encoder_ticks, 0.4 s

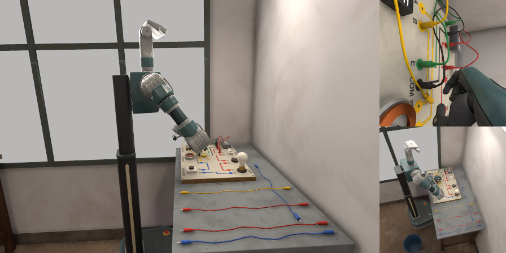R joints 34 25 -93 119 -18 -101 44, 372 -9 862, 32 -52 -79, 86 52 1, 10, tips 17 29 106, 17 65 108, 6 43 74, -10 40 66, -22 39 59. Torso joints 789. Base. Camera -75 -1246 1323, 27 94 -22, 96 -28 -2
2440,2331,995,3407,1846,897,2546,10,17,29,106,17,65,108,6,43,74,-10,40,66,-22,39,59,789,0,0,2048

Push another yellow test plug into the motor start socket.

2443,2394,983,3415,1876,1051,2544,10,17,29,107,17,65,108,6,44,74,-10,41,66,-21,40,59,789,0,0,2048
